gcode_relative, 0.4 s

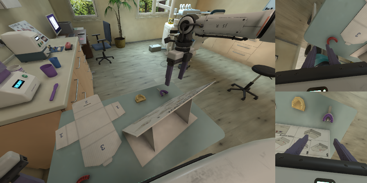R 487 -353 1042, -8 -2 -100, 26 -96 0, 98. L 205 254 944, -31 -35 -88, 75 -67 0, 36. Base. Camera 148 -25 1369, 68 -22 -70, -31 -95 0

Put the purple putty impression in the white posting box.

T1 G91 G1 X49.3 Y-9.0 Z-88.7 A0.8 B-2.1 C0.0 S98.0
